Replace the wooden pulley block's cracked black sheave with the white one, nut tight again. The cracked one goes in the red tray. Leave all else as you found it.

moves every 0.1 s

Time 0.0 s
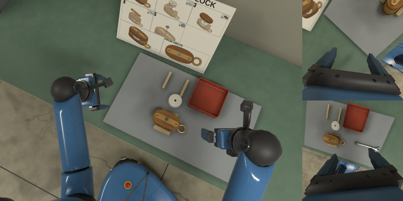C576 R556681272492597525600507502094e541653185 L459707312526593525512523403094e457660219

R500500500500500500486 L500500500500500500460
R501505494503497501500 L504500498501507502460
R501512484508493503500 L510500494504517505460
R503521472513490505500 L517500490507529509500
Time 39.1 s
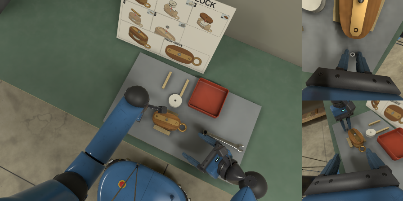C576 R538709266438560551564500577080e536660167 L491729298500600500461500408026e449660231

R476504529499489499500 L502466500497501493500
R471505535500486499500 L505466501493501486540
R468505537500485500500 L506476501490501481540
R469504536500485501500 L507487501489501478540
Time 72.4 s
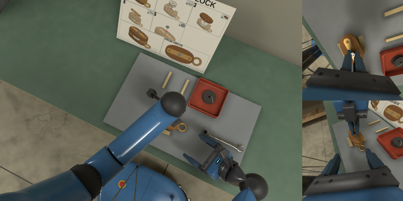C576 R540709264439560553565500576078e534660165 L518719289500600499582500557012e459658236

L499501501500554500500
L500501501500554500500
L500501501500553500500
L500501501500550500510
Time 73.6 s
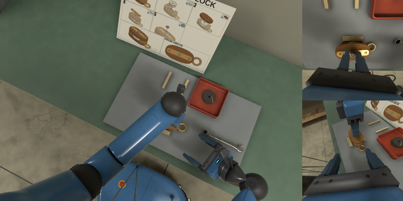C576 R540709264439560553565500576078e534660165 L518720289499600500581500441022e459658236

L500500500500478500500
L500500500500455500500
L500499500500449500500
L500499500500448500500
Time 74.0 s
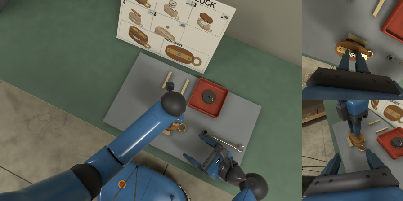C576 R540709264439560553565500576078e534660165 L518720289500600499599500490022e459658236

L500500500500448500500
L500500500501448500500
L500499499500448500500
L500499499500448500500
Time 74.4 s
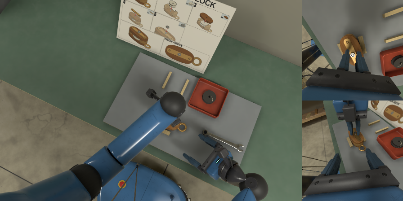C576 R540709264439560553565500576078e534660165 L518720289500600499576500565022e458659236

L500500500500448500500
L500500500500448500500
L500499500500448500500
L500499500500448500500
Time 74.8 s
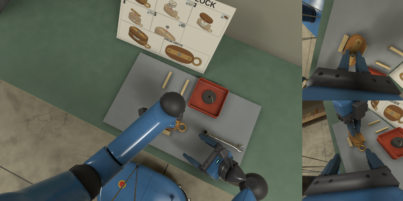C576 R540709264439560553565500576078e534660165 L518720289500600500506500600022e458659236

L500500500500449500500
L500500500500448500500
L500499500500448500500
L500499500500448500500
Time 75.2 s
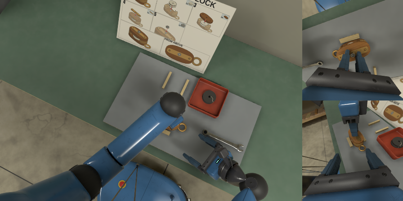C576 R540709264439560553565500576078e534660165 L518720289500600500432500574022e458659236

L500500500500448500500
L500500500500448500500
L500499500500448500500
L499499500500448500500
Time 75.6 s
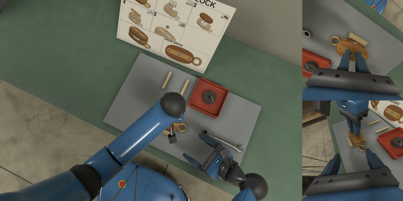C576 R540709264439560553565500576078e534660165 L518719289500600500400500502022e458659236

L499499500500449500500
L500500499500448500500
L500500500500448500500
L500499500500448500500
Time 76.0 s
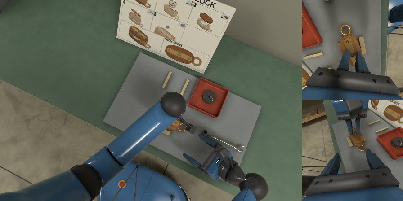C576 R540709264439560553565500576078e534660165 L518719289499600500429500429022e458659236

L500499500501448500500
L500500500501452500478
L500500499500469500500
L500500500500487500500
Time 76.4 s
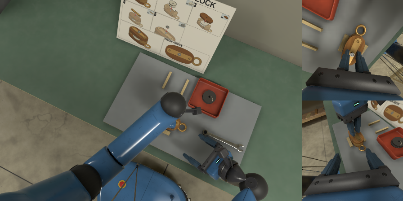C576 R540709264439560553565500576078e534660165 L518719289499600500488500401018e458659236

L500500500500496500500
hold
hold
hold
hold
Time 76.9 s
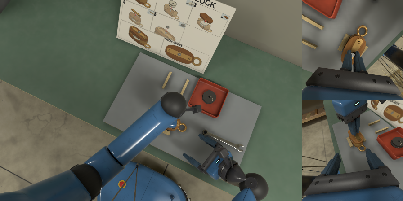C576 R540709264439560553565500576078e534660165 L518719289499600500491500400012e458659236

L500500500500522500500
L500500500500545500500
L500500500500552500500
L500500500500552499500
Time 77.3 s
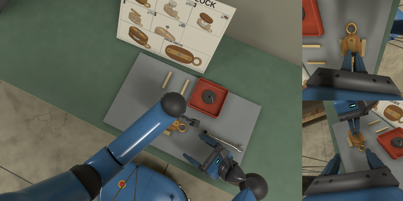C576 R540709264439560553565500576078e534660165 L518719289500600500433500426012e458659236

L500500500500551500500
L500500499500552500500
L500500499500552500500
L499500500500552500500
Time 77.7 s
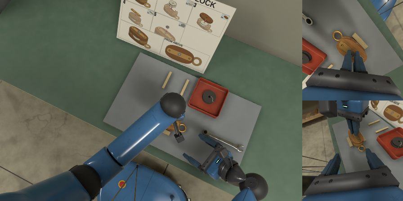C576 R540709264439560553565500576078e534660165 L518719289500600501401500486012e458659236

L499500500500552500500
L500500500500552500500
L500500500500552500500
L500500500500552500500
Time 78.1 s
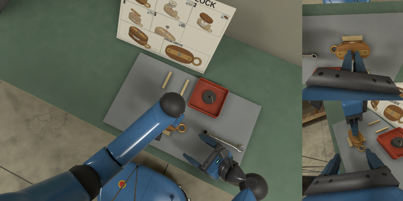C576 R540709264439560553565500576078e534660165 L518719289501600500428500569012e458659236

L500500500500552500500
L500500500500552500500
L500500500500552500500
L499500500500552500500
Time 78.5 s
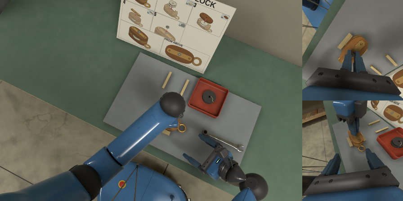C576 R540709264439560553565500576078e534660165 L518719289501600500500500600012e458659236

L499500500500551500500
L500500500500552500500
L500500500500552500500
L500500500500552500500
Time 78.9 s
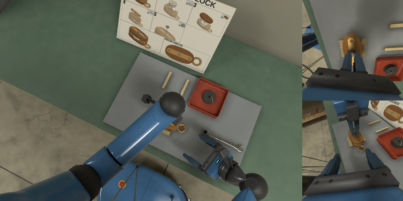C576 R540709264439560553565500576078e534660165 L518719289500600499572500569012e458659236

L500500500500552500500
L500500500500552500500
L500500501500552500500
L500500501500552500500
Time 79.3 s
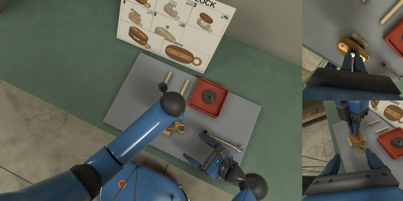C576 R540709264439560553565500576078e534660165 L518719289500600499600500496012e458659236

L500500500500552500500
L500500500500548500510
L500500500500532500500
L500500500500514500500
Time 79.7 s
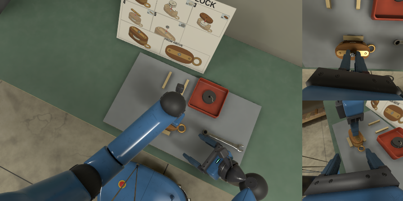C576 R540709264439560553565500576078e534660165 L518720289500600500581500441022e458659236

hold
hold
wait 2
L500500499500478500500
L500500499500455500500
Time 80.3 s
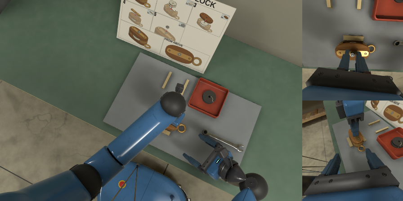C576 R540709264439560553565500576078e534660165 L518720289500600500588500452022e458659236

L500500500500448500500
L500499500500448500500
L500499500500448500500
L500500500500448500500
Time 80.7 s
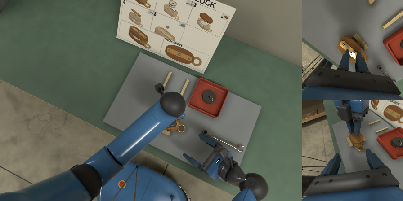C576 R540709264439560553565500576078e534660165 L518720289500600499595500530022e458659236

L500500500500448500500
L500500500500447500500
L500500500500447500500
L500500500500448500500
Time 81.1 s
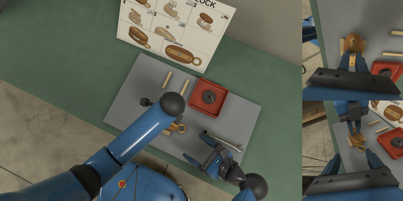C576 R540709264439560553565500576078e534660165 L518720289501600500552500585022e458659236

L500499500500448500500
L500499500500448500500
L500500500500448500500
L500500500500448500500
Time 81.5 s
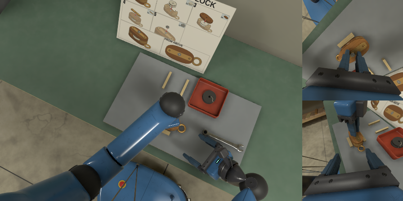C576 R540709264439560553565500576078e534660165 L518720289501600500465500594022e458659236

L500500499500448500500
L500500500500447500500
L500499500499447500500
L500499500500448500500
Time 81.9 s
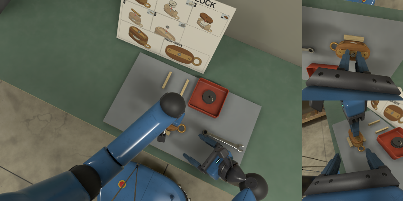C576 R540709264439560553565500576078e534660165 L518720289500600500408500539022e458659236

L500500500500448500500
L500500500500448500500
L500500500500448500500
L500500500500448500500
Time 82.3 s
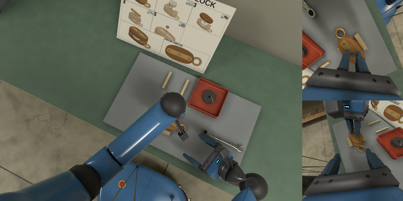C576 R540709264439560553565500576078e534660165 L518720289500600500408500461022e458659236

L500499500500447500500
L500499500500448500500
L500500500501448500500
L499500500501451500478
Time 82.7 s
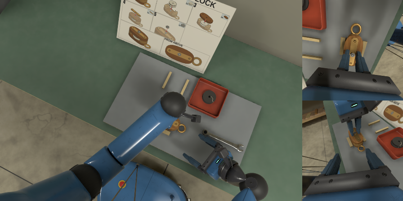C576 R540709264439560553565500576078e534660165 L518720289499600500465500406022e458659236

L499500499500468500500
L500500499500487500500
hold
L500500500500499500500
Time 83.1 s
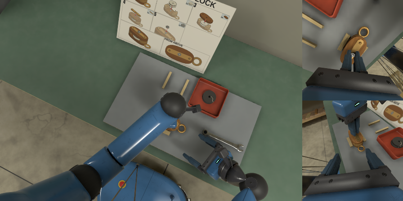C576 R540709264439560553565500576078e534660165 L518720289499600501494500400012e458659236

hold
hold
hold
hold
L500500500500523500500
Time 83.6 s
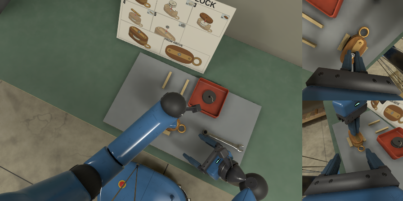C576 R540709264439560553565500576078e534660165 L518720289499600500495500400012e458659236

L500500500500545500500
L500500500500552500500
L500500500500552500500
L500500500500552500500
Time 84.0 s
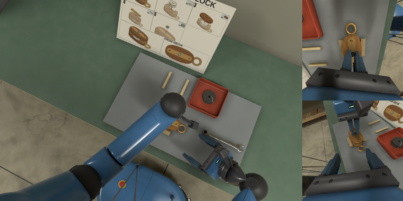C576 R540709264439560553565500576078e534660165 L518720289499600501435500424012e458659236

L500500500500553500500
L500500500500552500500
L500500500499552500500
L500500500499552500500
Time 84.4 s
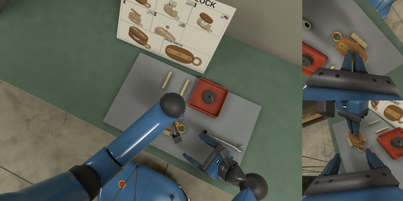C576 R540709264439560553565500576078e534660165 L518720289500600500400500504012e458659236

L500500500500552500500
L500500500500552500500
L500500500500553500500
L500500500500553500500
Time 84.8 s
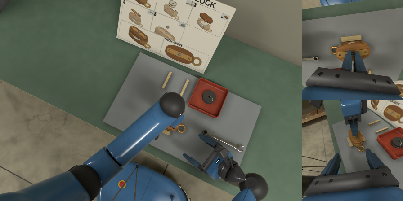C576 R540709264439560553565500576078e534660165 L518720289500600500427500568012e458659236

L500500500500552500500
L500500500500552500500
L500500500500552500500
L500500500500552500500
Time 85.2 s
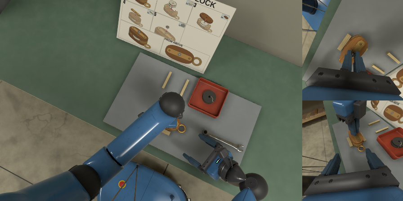C576 R540709264439560553565500576078e534660165 L518720289501600500498500600012e458659236

L500500500500553500500
L500500500500552500500
L500500500500552500500
L500500500500553500500
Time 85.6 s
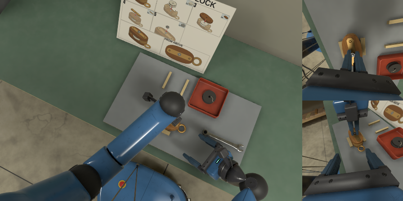C576 R540709264439560553565500576078e534660165 L518720289500600499578500563012e458659236

L500500500500552500500
L500500500500552500500
L500500500501552500500
L500500500501552500500
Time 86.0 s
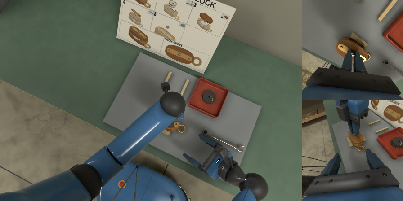C576 R540709264439560553565500576078e534660165 L518720289500600499600500497012e458659236

L500500500500549500510
L500500500500532500500
L500500500500514500500
hold
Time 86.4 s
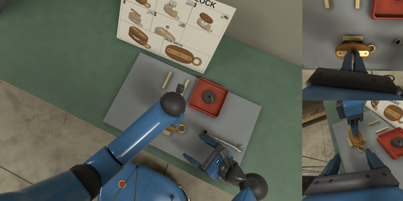C576 R540709264439560553565500576078e534660165 L518720289500600500581500441012e458659236

hold
hold
hold
hold
L500500499500478500500
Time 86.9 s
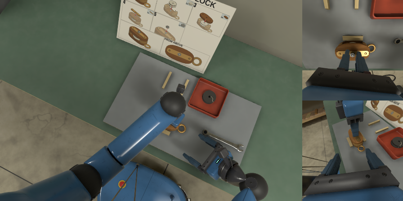C576 R540709264439560553565500576078e534660165 L518720289500600500583500445022e458659236

L500500499500456500500
L500499500500449500500
L500499500500448500500
L500500500500448500500
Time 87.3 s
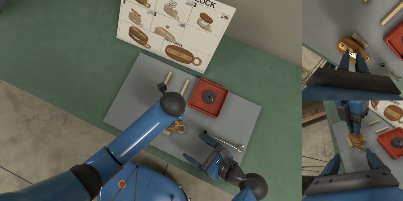C576 R540709264439560553565500576078e534660165 L518720289500600499598500520022e458659236

L500500500500449500500
L500499500500449500500
L500499500500448500500
L500500500500448500500
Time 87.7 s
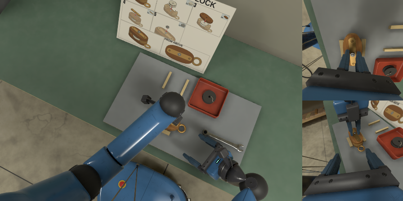C576 R540709264439560553565500576078e534660165 L518720289501600500554500584022e458659236

L500500500500448500500
L500500500500449500500
L500499500500449500500
L500499500500448500500
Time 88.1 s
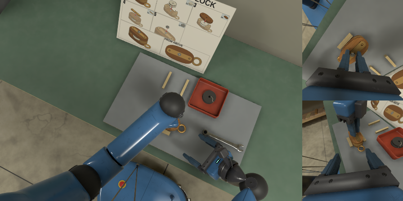C576 R540709264439560553565500576078e534660165 L518720289501600500478500598022e458659236

L500500500500448500500
L500500500499448500500
L500499500499449500500
L500499500500449500500
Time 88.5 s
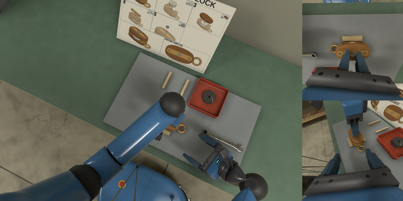C576 R540709264439560553565500576078e534660165 L518720289500600500415500552022e458659236

L500500500500448500500
L500500500500448500500
L500499500500448500500
L500499500500449500500
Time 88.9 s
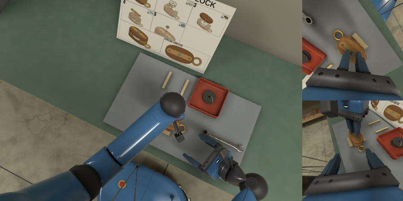C576 R540709264439560553565500576078e534660165 L518720289500600500401500485022e458659236

L500500500500449500500
L500500500500448500500
L500500500500448500500
L500500500500448500500
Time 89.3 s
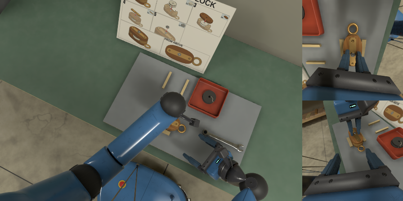C576 R540709264439560553565500576078e534660165 L518720289500600500450500413022e458659236

L499500499500451500478
L499499499500469500500
L500499500500487500500
hold
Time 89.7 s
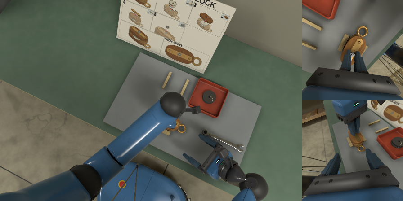C576 R540709264439560553565500576078e534660165 L518719289500600500488500401013e458659236

hold
L500500500
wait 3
L500500500500522500500
L500500500500544500500
